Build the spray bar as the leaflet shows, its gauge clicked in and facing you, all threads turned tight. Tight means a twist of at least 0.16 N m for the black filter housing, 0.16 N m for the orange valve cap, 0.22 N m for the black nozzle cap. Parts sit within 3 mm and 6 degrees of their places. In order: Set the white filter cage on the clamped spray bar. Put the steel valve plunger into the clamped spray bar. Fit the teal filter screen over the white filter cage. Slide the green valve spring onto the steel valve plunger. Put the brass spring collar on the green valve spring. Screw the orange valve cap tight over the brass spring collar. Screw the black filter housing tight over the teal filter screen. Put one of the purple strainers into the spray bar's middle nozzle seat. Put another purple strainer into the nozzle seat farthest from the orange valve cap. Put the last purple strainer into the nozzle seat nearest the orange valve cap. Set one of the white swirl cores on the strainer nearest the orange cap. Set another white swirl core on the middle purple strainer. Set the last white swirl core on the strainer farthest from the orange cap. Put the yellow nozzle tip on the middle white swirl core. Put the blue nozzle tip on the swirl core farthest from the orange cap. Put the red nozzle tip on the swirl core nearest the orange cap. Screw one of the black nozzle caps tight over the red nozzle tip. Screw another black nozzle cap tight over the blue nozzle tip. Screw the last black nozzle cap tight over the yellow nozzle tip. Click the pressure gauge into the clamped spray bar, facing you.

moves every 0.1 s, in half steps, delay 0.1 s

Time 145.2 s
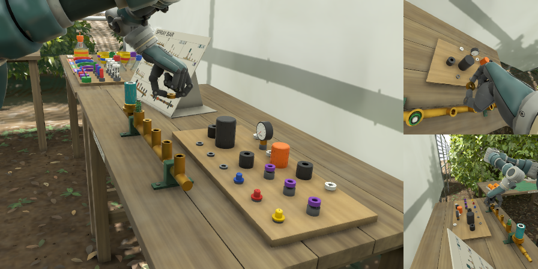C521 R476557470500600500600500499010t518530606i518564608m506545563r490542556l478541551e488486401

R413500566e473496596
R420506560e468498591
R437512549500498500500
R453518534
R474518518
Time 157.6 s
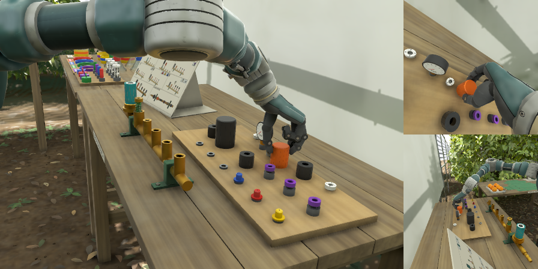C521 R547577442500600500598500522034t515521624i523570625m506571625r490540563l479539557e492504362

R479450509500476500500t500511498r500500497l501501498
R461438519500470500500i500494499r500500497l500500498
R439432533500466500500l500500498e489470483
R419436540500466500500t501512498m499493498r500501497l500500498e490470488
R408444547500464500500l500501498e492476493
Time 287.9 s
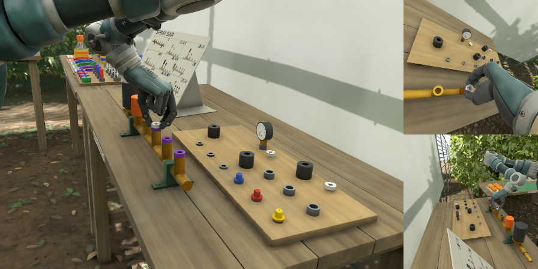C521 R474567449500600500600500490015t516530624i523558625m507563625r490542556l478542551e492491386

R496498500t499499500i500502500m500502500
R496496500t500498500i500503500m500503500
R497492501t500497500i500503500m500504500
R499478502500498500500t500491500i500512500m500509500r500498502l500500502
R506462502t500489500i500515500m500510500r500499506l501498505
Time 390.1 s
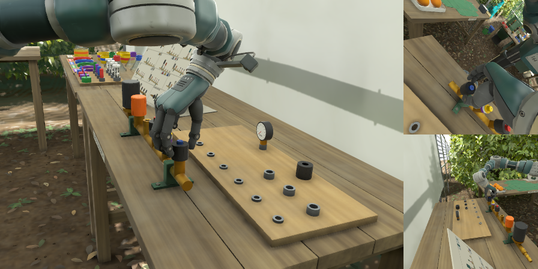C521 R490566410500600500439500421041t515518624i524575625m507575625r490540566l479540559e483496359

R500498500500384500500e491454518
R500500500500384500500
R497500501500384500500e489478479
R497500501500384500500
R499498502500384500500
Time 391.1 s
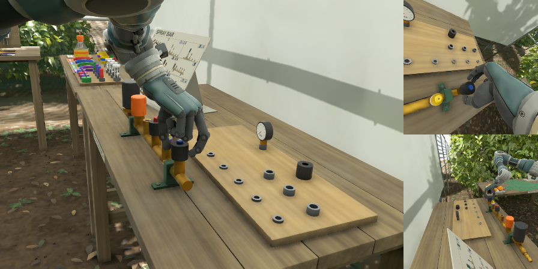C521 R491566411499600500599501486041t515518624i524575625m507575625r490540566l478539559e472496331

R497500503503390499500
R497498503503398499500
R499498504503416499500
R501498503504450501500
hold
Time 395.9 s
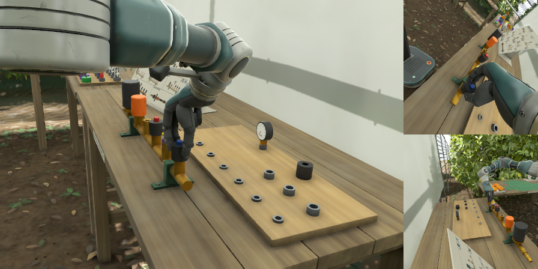C521 R490567410499600499465501594025t513527624i524567626m506568625r490543556l478542551e462505317

R496500500503552497500
hold
R496500500501504498500
hold
hold
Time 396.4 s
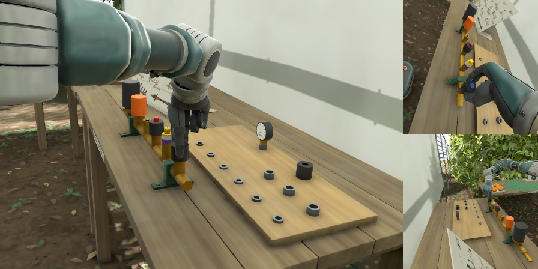C521 R490567410499600500498500600025t514527624i524567626m506567625r490543556l478542551e459507313

R496498500500500500500
hold
Rt506520494i498490497
hold
Rt504515496i498492498m500493498
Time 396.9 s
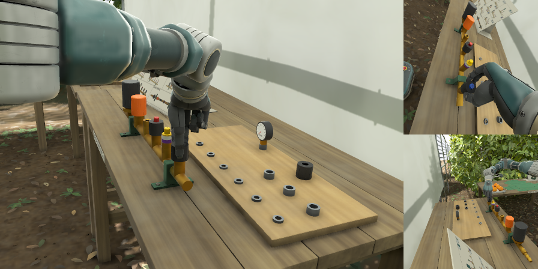C521 R490567410499600500498500600026t515527624i524567625m506567625r490543556l478542551e459507313

R496500500501498498500t501505499i500497499m500498499
R494500500501496498500t499500500i501500500m500501500
Rt500499500i500501500m500501500
R496500500501490498500t500498500i500502500m500502500e501512498
R498500499501458498500t501498500i500503500m500502500e517516513
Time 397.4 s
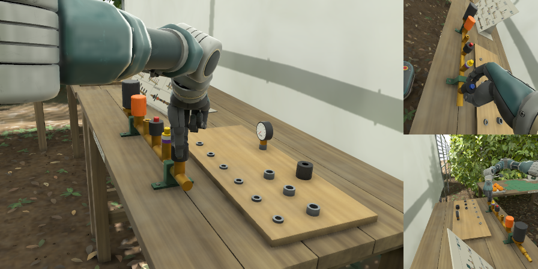C521 R490567410499600500494500600030t514524624i524569626m505570625r490543556l478542551e459508314

R501500498501422498500t501495500i500506500m500505500r500499501l500499501
R500498500503398499500t501495500i500506500m501506500r500498504
R499496502502388501500i500504500m501504500r500499503l500499504
R499498502502384501500m501500500r500499507l501497504
R499498502500382500500l501498505
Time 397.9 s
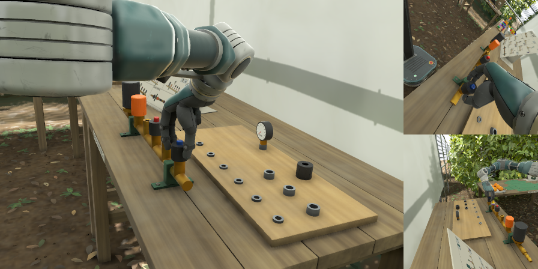C521 R490567410499600500427500569042t515519624i524575626m506576625r490541560l478541554e472507329

R497498501500382500500r500499505l501499504
R497498501500382500500r500500502e543484591
R498500499500384500500r500500501l501500502
R500498500501384498500r500500501
R500500500501382498500l500500501e516470566
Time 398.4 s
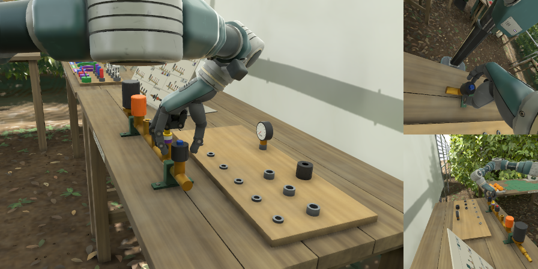C521 R490567411499600501404499472041t515519624i524575626m507575625r490540566l479539559e482504350

R498498499499382497500e507442562
R498496499499384497500
R498498499500384500500e498462529
R499500497499384502500
R498498499500384500500e493474497
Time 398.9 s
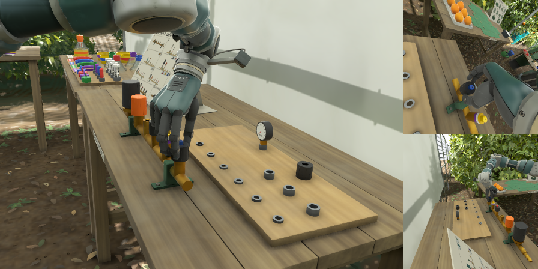C521 R490567410500600500477500403041t515519624i524575626m507575625r490540566l478539560e482493360

R497500501500384500500
R496500500500384500500
R496500500500384500500e481494442
R497498501502384501500
R497498503501384503500
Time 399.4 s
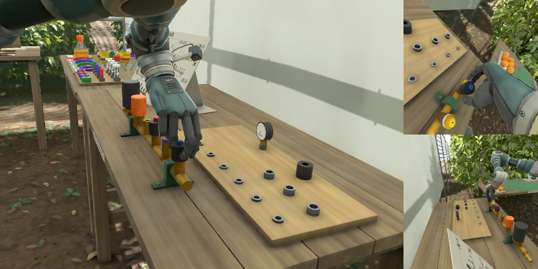C521 R490567410500600500572500431041t515519624i524575626m507575625r490540566l478539560e478491349

R495500502502384501500e456540383
R495500502502384501500
R497500501502386501500
R497500501502392501500
R499500502503400499500
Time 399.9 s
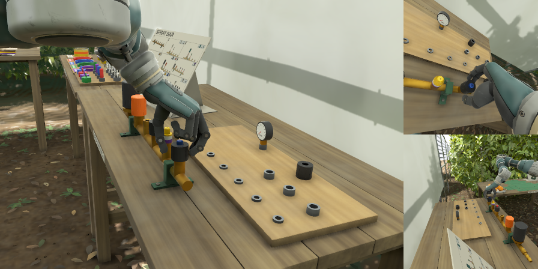C521 R490567410499600499596501526041t515519624i524575626m507575625r490540566l478539560e465502320

R499500502503414499500
R500498500503448499500
hold
R499500502
hold
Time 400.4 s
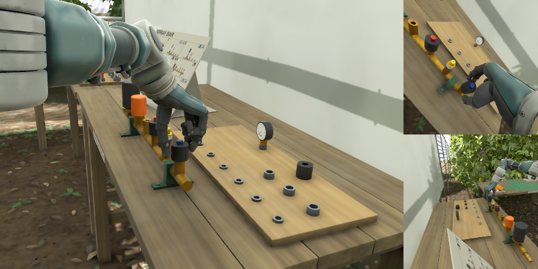C521 R490566410500600500572500569041t515519624i524575626m507575625r490540566l478539560e458508312

Rt500503500i500496500m500497500
Rt500505500i500494500m500495500
R498498499500502500500t500505500i500494500m500495500
Rt500504500i500494500m500495500
R497500501500502500500t500504500i500494500m499500500
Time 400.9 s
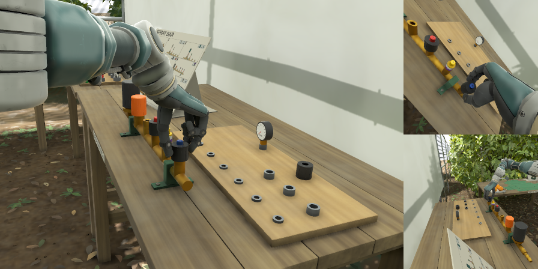C521 R490566410500600500573500568031t515524624i524569626m507570626r490540566l478539560e458508312

R497500501500504500500t500504500i499499500m500501500
Rt500503499i499496499m500497499
R496500500500502500500t501511497i499492498m500493498r500500498l501501498
R497500501500510500500t501514496i499490497m500491497r500500497
R498500499498544499500r500500497l501500497e522504521
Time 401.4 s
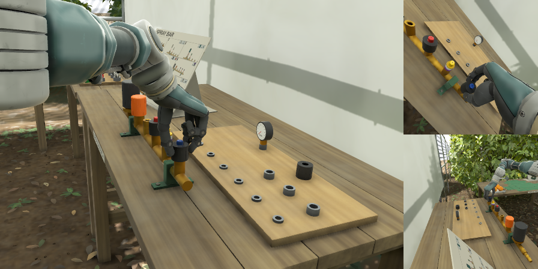C521 R490567410500600500575500567027t515526624i524567626m506569625r490540565l479539558e458508312

R496498499498578499500t502515497i498490498r500500497l501500497
R498498499498600499500t502516496i498489497m499491498r500500497
R498498499498610499500t502518495i498487497m499490497r500500497l500500498
R498498499498616499500t502519494i497487496r500500497l500500498
R499498497499618497500t502520494i497487496l500500498e564474616
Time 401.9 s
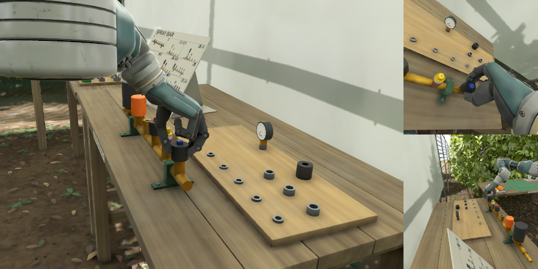C521 R490567411499600500600501497025t515527624i525567626m506568625r490540561l479539554e474503332

R499498497497618497500r500501497l500501498e550468612
R499498497496618499500e533448602
R499496497498618499500e518450588
R499496497498618499500i498488497r500501499l500501499e510458572
R500496496498618499500e507480550
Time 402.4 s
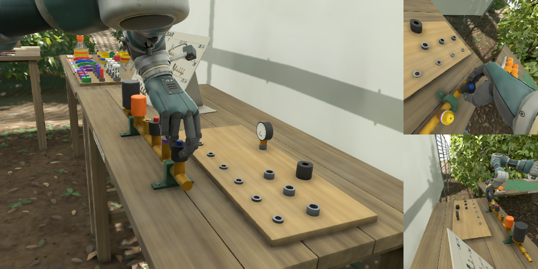C521 R490567411500600500548500412026t515526624i524566625m506567625r490541557l479540552e481492357

R499496497499618497500
R499498497499618497500r500501499l500501499e505512508
R499498497500618500500
R497498497500618500500
R497498497501618498500
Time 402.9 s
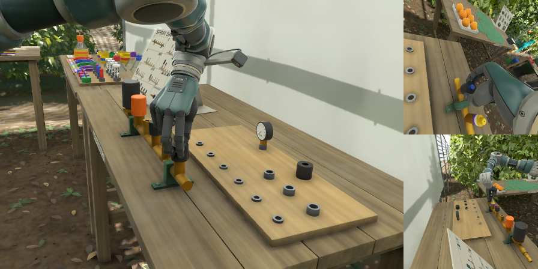C521 R490567411500600499439499420025t514526624i524565626m506567625r490542556l478542551e482495360

R497498497501618498500
R497498497501618498500
R497498497500618500500
R496498499501618498500
R496498499501618498500t506522494r499501500
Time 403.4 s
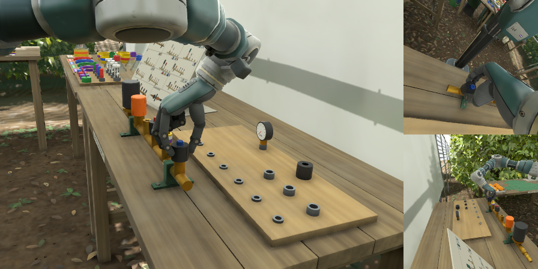C521 R490567410500600499400500501025t512526624i524565626m506567625r490542556l478542551e478499343

R496498499503618499500e450510405
R498500499503618499500
R496500499501618498500e436530403
R496500499501614498500
R498500499501606496500t507521494
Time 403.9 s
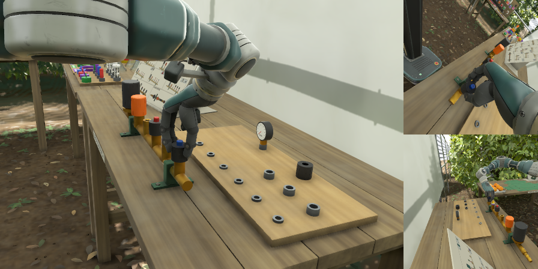C521 R490567410499600499450501587025t512526624i524566626m505568625r490543556l478542551e465504320

R497500501501586496500
R497498501503548499500
R497498501503518499500
hold
R496498500
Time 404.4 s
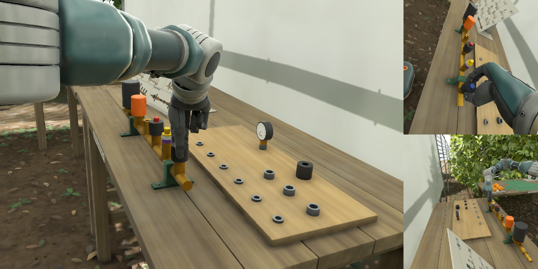C521 R490567410499600500497500600025t514526624i524566626m505567625r490543556l478542551e459507313

hold
Rt503513497i498492498m500495498
R496500500501498498500t501502500i500499500m500499500
Rt500499500i500501500m500501500
R496500500500498500500t500499500i500501500m500501500
R498500499500482500500t500498500i500502500m500502500e507506505
